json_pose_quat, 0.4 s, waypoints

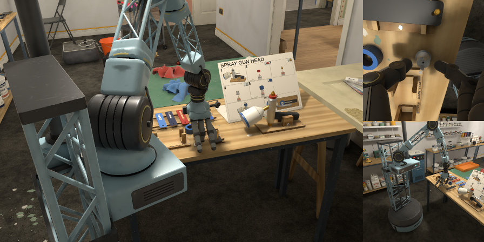R 507 361 849, -1 0 -100, -26 -96 0, 42, tips 0 -34 176, 30 120 161, 0 31 178, -30 123 159. Base. Camera -149 -696 1628, 42 76 -49, 87 -50 -4
{"arm": {"position": [0.507, 0.361, 0.849], "rotation": [0.001, 0.991, -0.133, -0.005], "gripper": 0.042, "thumb": [0.000, -0.034, 0.176], "index": [0.030, 0.120, 0.161], "middle": [0.000, 0.031, 0.178], "ring": [-0.030, 0.123, 0.159]}, "base": [0.000, 0.000, 0.000]}

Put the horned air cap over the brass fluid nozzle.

{"arm": {"position": [0.507, 0.361, 0.829], "rotation": [0.000, 0.991, -0.133, -0.005], "index": [0.030, 0.124, 0.157], "middle": [0.000, 0.032, 0.178], "ring": [-0.030, 0.125, 0.157]}}
